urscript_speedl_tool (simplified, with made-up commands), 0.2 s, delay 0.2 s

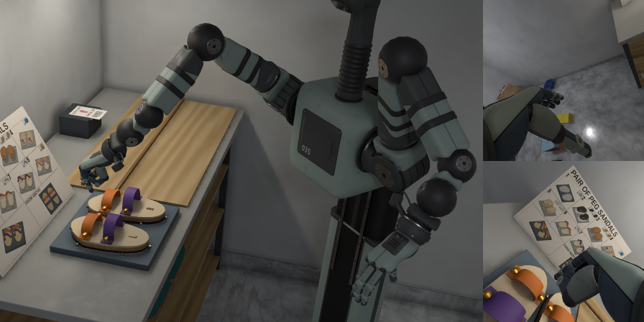R -310 888 1415, -1 100 0, -98 -1 18, 0, tips 18 38 68, 14 41 105, 5 37 62, -8 34 56. L 322 755 939, 0 100 1, 82 -1 57, 81, tips 13 10 103, 18 -89 104, 3 -90 105, -11 -90 102. Base. Camera 1051, 4 48 88, 100 -9 0

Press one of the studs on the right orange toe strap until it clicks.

right: speedl(in_tool([-0.269, -0.004, 0.049, 0.00, 0.00, 0.00]), a=5)
right: rq_move(255)
right: set_thumb([0.000, 0.000, 0.000])
right: set_index([0.000, 0.000, 0.000])
right: set_middle([0.000, 0.000, 0.000])
right: set_ring([0.000, 0.000, 0.000])
left: speedl(in_tool([0.003, 0.002, -0.002, 0.00, 0.00, 0.00]), a=5)
left: rq_move(0)
left: set_thumb([0.000, 0.000, 0.000])
left: set_index([0.000, 0.000, 0.000])
left: set_middle([0.000, 0.000, 0.000])
left: set_ring([0.000, 0.000, 0.000])
set_base([0.000, 0.000, 0.00])
